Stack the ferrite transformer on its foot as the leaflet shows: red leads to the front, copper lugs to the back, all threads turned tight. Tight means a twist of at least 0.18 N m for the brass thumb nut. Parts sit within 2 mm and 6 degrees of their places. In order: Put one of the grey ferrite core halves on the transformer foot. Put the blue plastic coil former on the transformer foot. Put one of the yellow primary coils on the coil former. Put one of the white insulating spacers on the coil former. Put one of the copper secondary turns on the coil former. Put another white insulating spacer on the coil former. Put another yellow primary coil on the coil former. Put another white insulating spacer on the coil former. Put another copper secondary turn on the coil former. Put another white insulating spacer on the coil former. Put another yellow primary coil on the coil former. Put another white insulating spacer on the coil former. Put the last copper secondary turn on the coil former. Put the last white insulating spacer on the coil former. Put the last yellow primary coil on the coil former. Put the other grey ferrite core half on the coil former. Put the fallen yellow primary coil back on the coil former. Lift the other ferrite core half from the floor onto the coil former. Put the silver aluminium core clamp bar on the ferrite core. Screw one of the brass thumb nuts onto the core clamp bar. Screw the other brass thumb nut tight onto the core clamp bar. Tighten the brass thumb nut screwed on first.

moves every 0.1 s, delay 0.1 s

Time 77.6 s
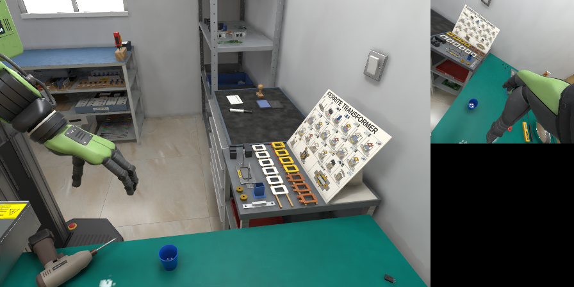C533 R437590354500600500600500499096t515488623i521606624m504606625r487607622e362490360

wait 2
Ri501500500r500489501
Ri502500500m501500500r500458494
Ri502500500m502500500r502437467
Rm502500500r503450448
Rr502479458
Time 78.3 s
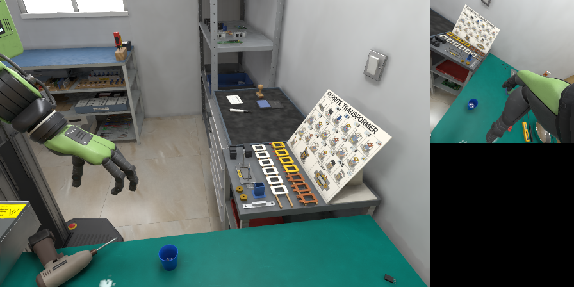C533 R437590354500600500600500499096t515488623i523605624m505606625r488549602e362490360

Rr501497480
Rr500499493
Rt500501500i500498501m500499500r500500495
R496502494499502498500t500509501i500488501m500491500
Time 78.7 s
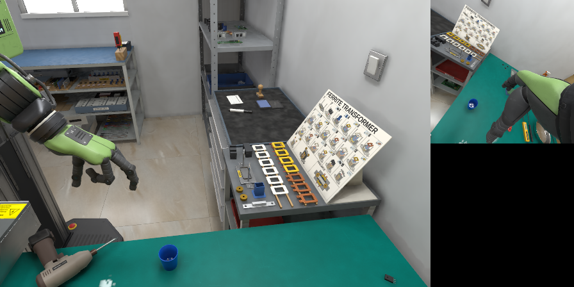C533 R437590354500600500600500499096t515488623i523606624m506606625r490540570e362490360

R489504484499504494500t500511501i500486501m500488500
R478509474498508490500t500514501i501489500m500488500
R468515467497512487500t500512500i501490500m500488500
R461521469496515487500t500513500i500489500m500488500
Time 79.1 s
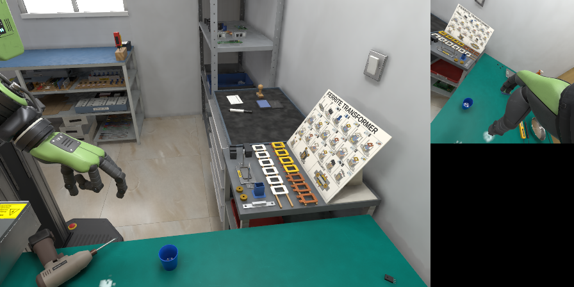C533 R431592345511599497599489491075t515502624i524591626m506593625r490540566e347497350

R458527478495517489500t500513500i500489500m500488500
R458531491496518492500t500512500i500489500m500488500
R460532503497518494500t500510500i500495500m500489500
R463533515499518497500t500502500i500494500m500495500
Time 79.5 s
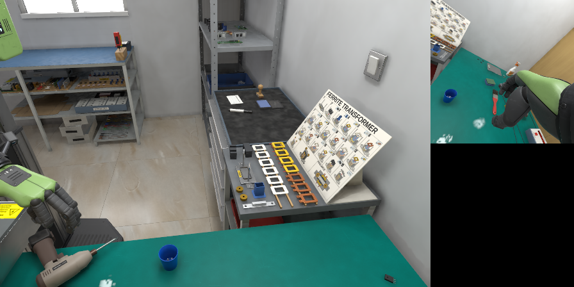C533 R414604337523596487591473467045t515517624i524576626m506577625r490540566e320522343

R467533525501516500500t500502500m500496500
R472531534502514502500i500498500
R477527541504513504500t501511498i499495499m500494498r500500498
R482522546506511505500t500502500i500498500m500498500r500500499
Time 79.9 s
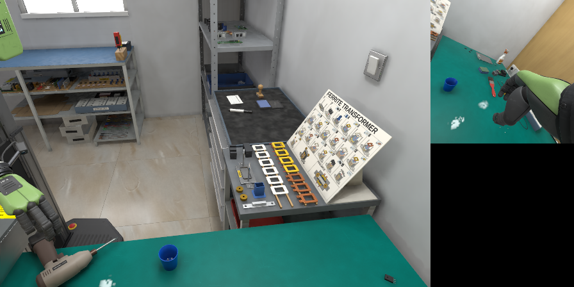C533 R401616346520596483582474449038t515520624i524572626m506572625r490540566e306546349

R486518549507508506500i501500500m500501500
R488514551507506507500i500502500r500500501
R490509552508505507500i500501500
R492506552509503506500
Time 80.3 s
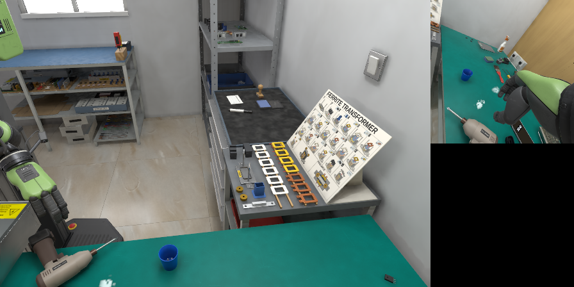C533 R394625370509599492575488435035t515522624i524571625m506572625r490540566e299576370

R494503550509501506500
R496500542508500505500
R498499531506500503500
R499500519504500502500
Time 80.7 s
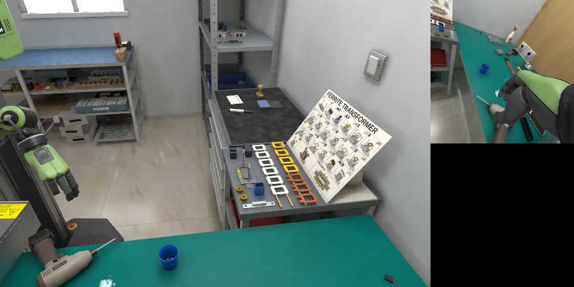C533 R391625390501600504574502433035t515522624i524571625m506572625r490540566e301588386

R499500509
hold
hold
hold
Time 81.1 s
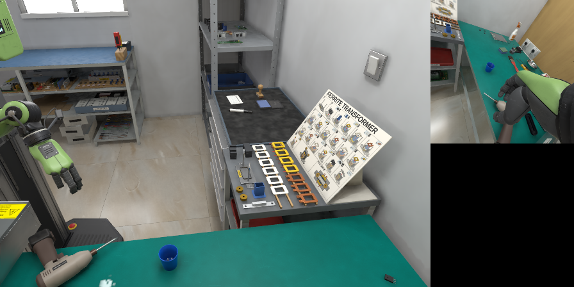C533 R391625393500600506574504433035t515522624i524571625m506572625r490540566e301589388

B502500500
B509500502
B520500504
B531500506
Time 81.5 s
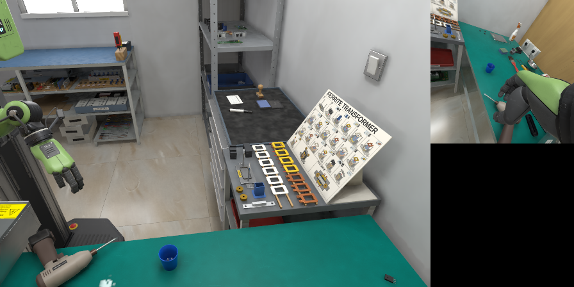C533 R393625394500600506575504434035t515522624i524571625m506572625r490540566e303589388

B540500508
B548501511
B555501512
B561501511
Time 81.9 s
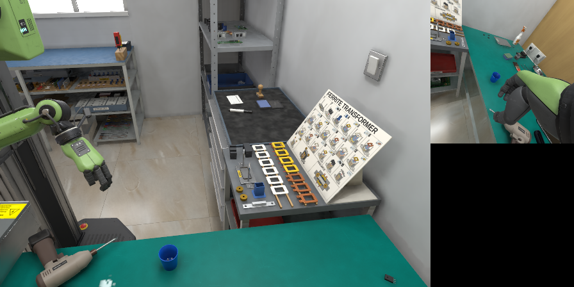C533 R417625397500600506577504436035t515522624i524571625m506572625r490540566e328589388

B565501512
B567501513
B568501513
B567501513
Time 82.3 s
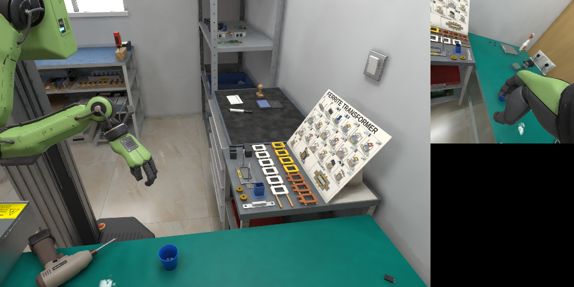C533 R449625402499600506579504439035t515522624i524571625m506572625r490540566e360589390

B565501513
B560501511
R499500500500500500500 B554500510
B547500509
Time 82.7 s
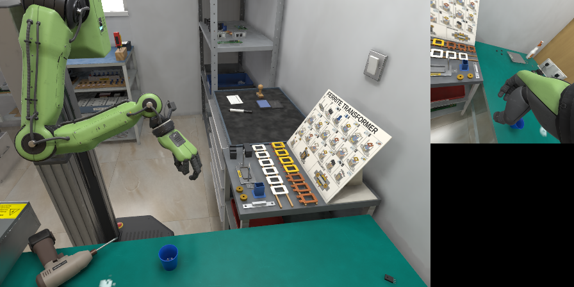C533 R478625408499600506581505442035t515522624i524571625m506572625r490540566e389589393

B539500509
B530500507
B519500504
B509500502
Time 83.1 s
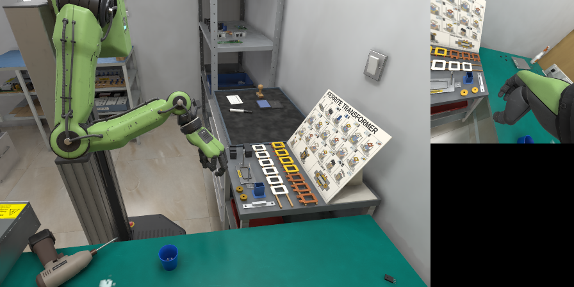C533 R493625411498600506582505444035t515522624i524571625m506572625r490540566e404589394

B502500506
B499500516
B499500530
R502500501 B500500543
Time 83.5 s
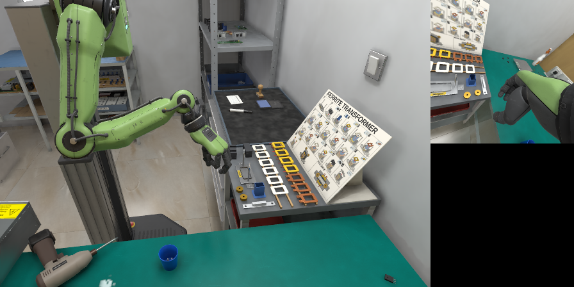C533 R495625416499600506585504447035t515522624i524571625m506572625r490540566e408589395

R503500502 B500500554
B500500563
B500500570
B500500574
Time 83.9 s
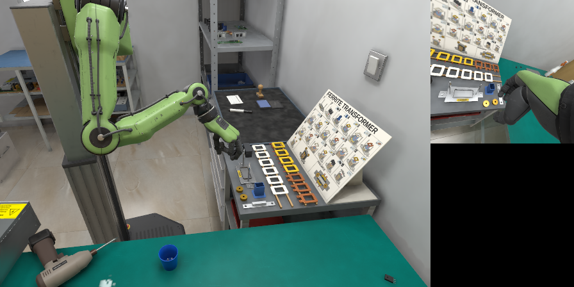C533 R505625436497600506593505464035t515522624i524571625m506572625r490540566e423589400

B500500576
B500500575
B500500572
B500500565
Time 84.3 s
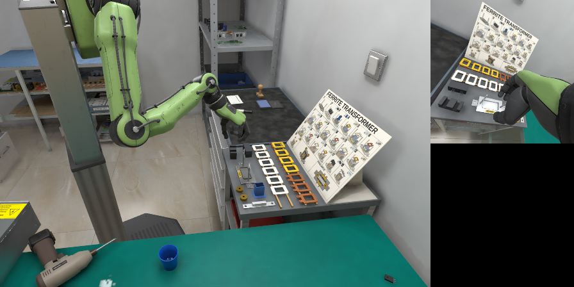C533 R511625463496600505599505486035t515522624i524571625m506572625r490540566e439589409

B500500557
B500500547
B500500535
B500500522
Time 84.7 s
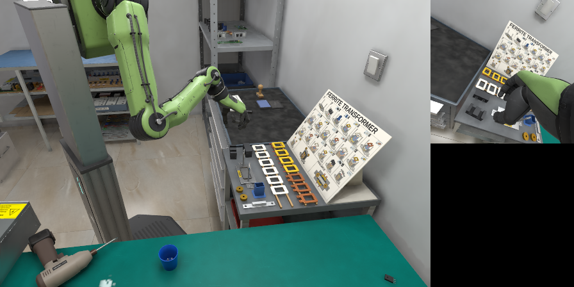C533 R512625480495600504600505500035t515522624i524571625m506572625r490540566e449589416

R500500499 B500500509
hold
R499500499
hold
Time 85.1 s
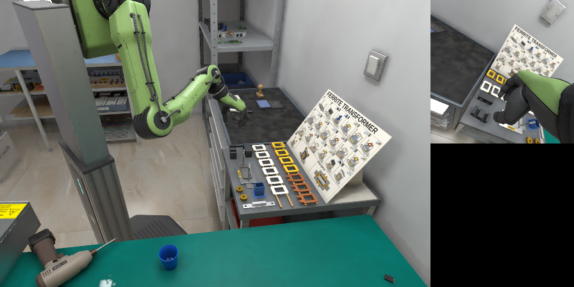C533 R512625482495600504600505502035t515522624i524571625m506572625r490540566e450589417

hold
hold
R500495501500500499500
R500488502501501498500
R501482504503501497500
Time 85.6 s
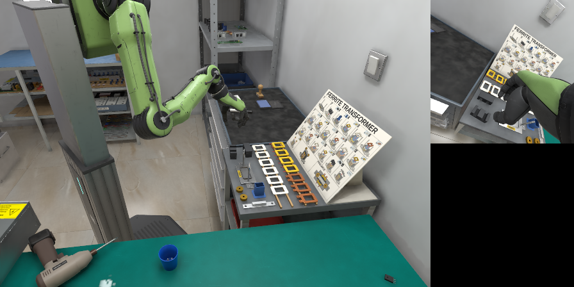C533 R512624482496600504600504502035t515522624i524571625m506572625r490540566e450589417

R501480505503501497500
R501482504502501497500
R501486503502501498500
R500492502501501499500
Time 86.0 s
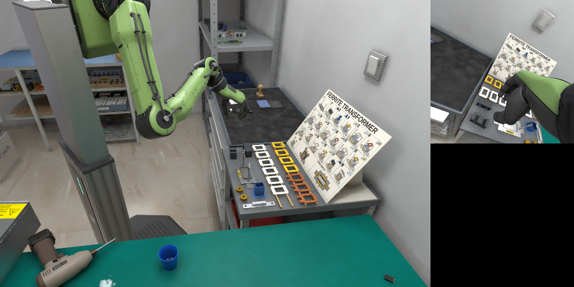C533 R512616484501600509600499500035t515522624i524571625m506572625r490540566e453588416

hold
hold
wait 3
R500503500e500503500
R500509500e500509500
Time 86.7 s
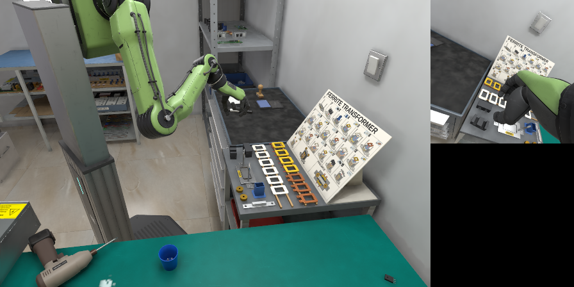C533 R512615484501600509600499499035t515522624i524571625m506572625r490540566e453588416

R500516500e500516500
R500522500e499520500
R500526500e498522500
R500527501e498523500
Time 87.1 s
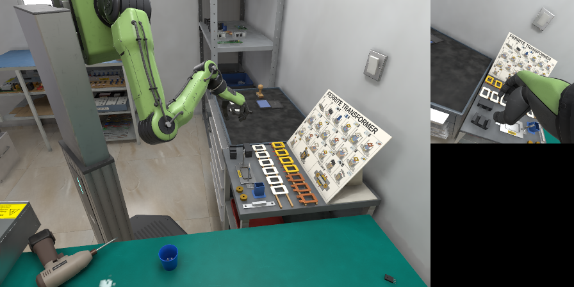C533 R512621484501600509600499499035t515522624i524571625m506572625r490540566e453594416

R499525501e498523500
R499522501e500522500
R500522501e500522500
R500522500e500522500
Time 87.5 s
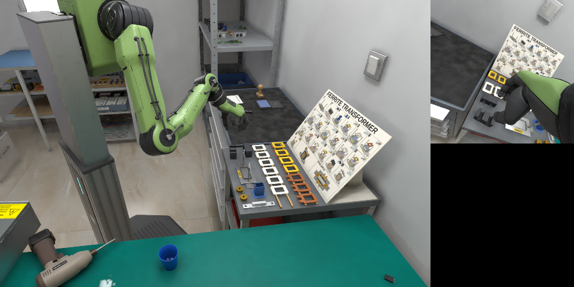C533 R512633484501600509600499500035t515522624i524571625m506572625r490540566e452606416

R500522500e500522500
R499523500e499522500
R499523501e499522500
R500523501e500522500
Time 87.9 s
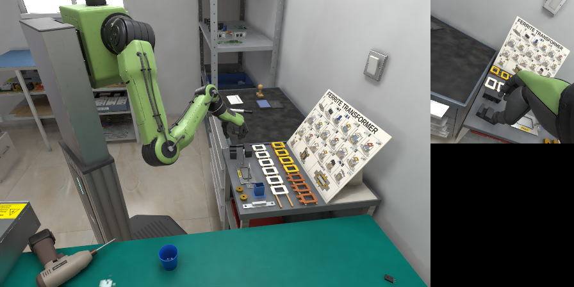C533 R512643484501600509600499500035t515522624i524571625m506572625r490540566e452616416

R500521501e501522501
R500516500e502522501
R500510500e502515501
Re501506501
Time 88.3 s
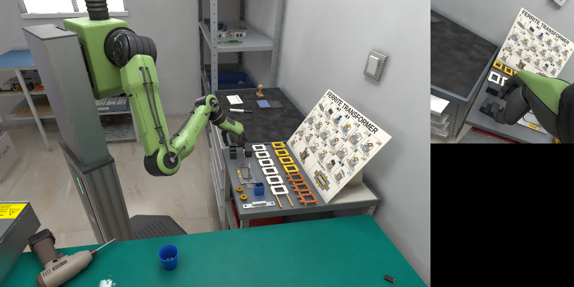C533 R512651484501600509600499499035t515522624i524571625m506572625r490540566e453625416

hold
hold
hold
hold
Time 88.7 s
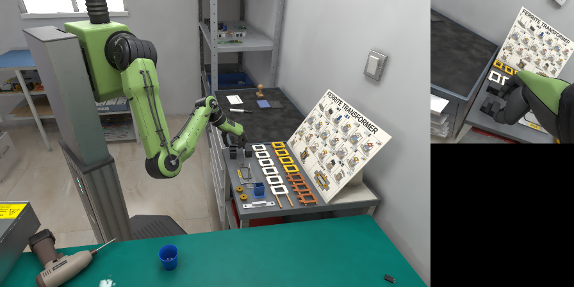C533 R512652484501600509600499499035t515522624i524571625m506572625r490540566e453625416

R500499501501500500500
R500498502502500499500
R500498502
hold
hold
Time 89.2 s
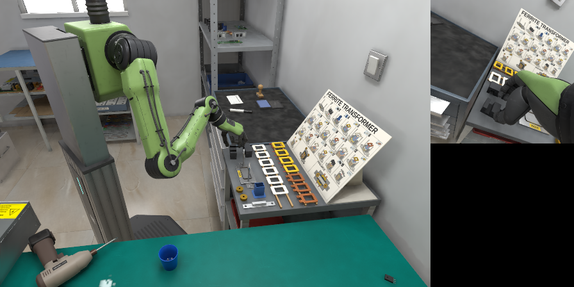C533 R513651485502599511600498499035t515522624i524571625m506572625r490540566e453625416

hold
R500508500502500500500
R500515500504500500500
R500517500504500500500
R501515499504500500500
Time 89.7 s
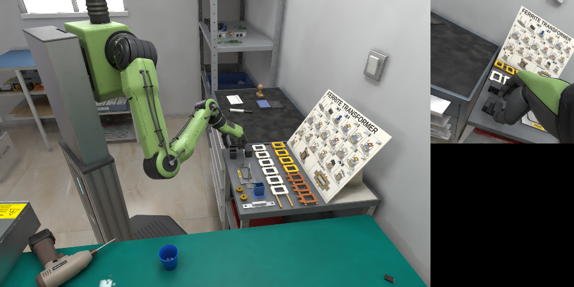C533 R513655485502599514600498499035t515522624i524571625m506572625r490540566e451624414

R500509500
hold
hold
hold
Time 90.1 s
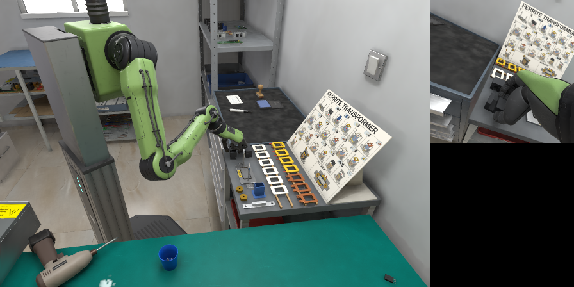C533 R513658485502599517600498499035t515522624i524571625m506572625r490540566e450624413

Rt500506500i500495500m500496500
hold
Ri500494500m500496500
Rt500505500i500494500m500496500
Rt500499500i500499500m500496500
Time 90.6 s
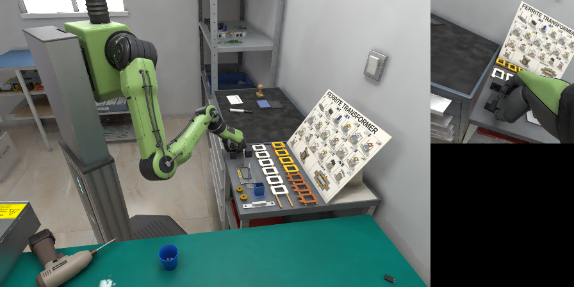C533 R513658485502599517600498499026t515527625i524566626m506567625r490540566e450624413

Rm500496500
R500500500t500507498i499495498m500498499r500500499
Rt501516496i499492498m500497498r500500497
Rt502521494i499490497m500495497
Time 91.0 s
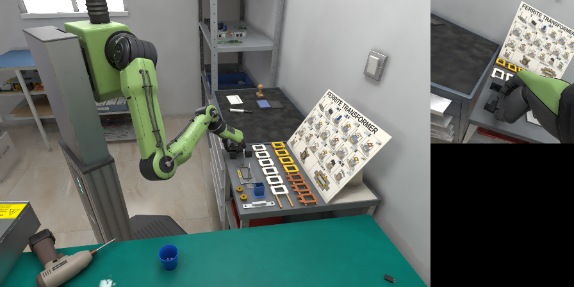C533 R513658485502599517600498499023t515527624i524565625m506566625r490540565e450624413

Rt502519495m500494498r500500497
Rt502517495m500493497r500500497
hold
Rr500500497
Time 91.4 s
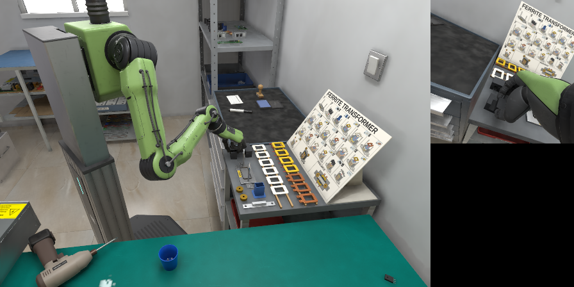C533 R513658485502599517600498499022t515528624i524565625m506566625r490540561e450624413

hold
Rm499493498r500501497
hold
hold
Rt503517495r500501498
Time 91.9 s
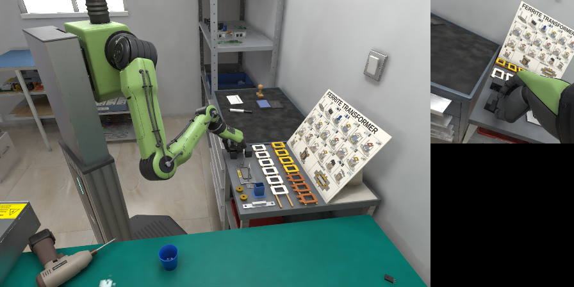C533 R513658485502599517600498499022t515528624i524565625m506566625r490541557e450624413

R500499501
hold
hold
hold
Rr500499503
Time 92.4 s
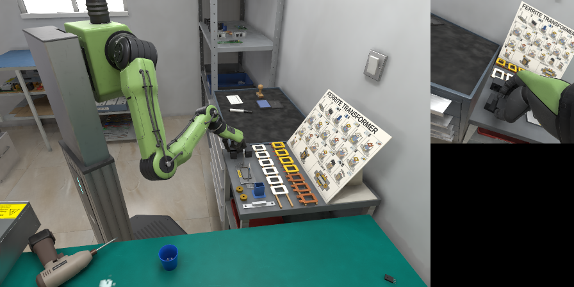C533 R513658485502599517600498499022t515528624i524565625m506566625r490542556e450624413

hold
Rr500499503
Rr500499502
hold
Rr500498501
